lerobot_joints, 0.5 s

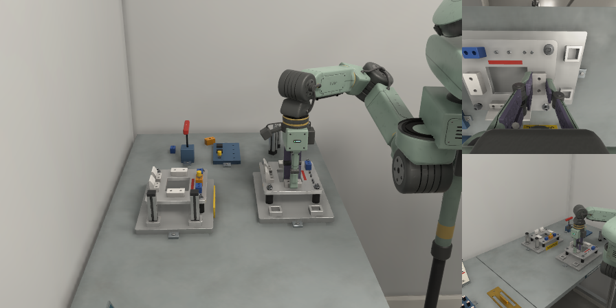R joints 81 105 -62 133 -60 99 50, 524 -51 74, 0 -1 -100, -14 99 -1, 23. Torso joints 569. Base. Camera 537 1150 669, 11 -91 -40, -99 -12 -1
{"j1.pos": 80.9, "j2.pos": 105.3, "j3.pos": -62.3, "j4.pos": 132.8, "j5.pos": -59.9, "j6.pos": 98.8, "j7.pos": 50.0, "grip.pos": 19, "t1.pos": 568.9, "forward.pos": 0.0, "left.pos": 0.0, "turn_left.pos": 0.0}

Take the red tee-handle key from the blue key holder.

{"j1.pos": 80.9, "j2.pos": 105.4, "j3.pos": -62.3, "j4.pos": 132.8, "j5.pos": -59.9, "j6.pos": 98.8, "j7.pos": 50.0, "grip.pos": 28, "t1.pos": 568.9, "forward.pos": -0.2, "left.pos": -0.1, "turn_left.pos": 0.0}
